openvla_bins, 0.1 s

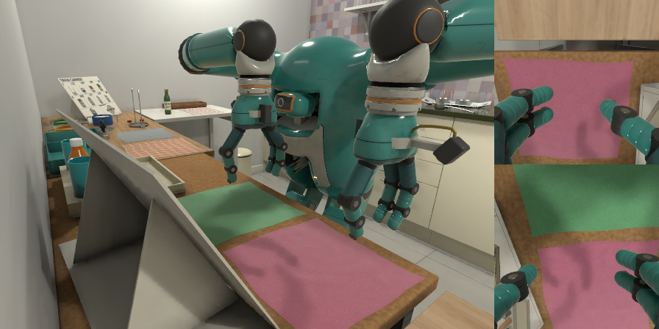R 12 13 569, 0 95 32, 85 -16 49, 76, tips 0 -47 145, 12 45 147, -12 45 147. L 169 76 390, -1 95 33, -85 16 -50, 45, tips 0 31 145, 12 -30 147, -12 -30 147. Base. Camera 1138, 1 -95 -32

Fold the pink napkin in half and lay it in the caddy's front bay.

138 130 125 128 128 128 154 128 128 128 128 128 128 128 128 128 128 128 128 128 128 128 91 128 128 128 128 128 128 128 128 128 128 128 128
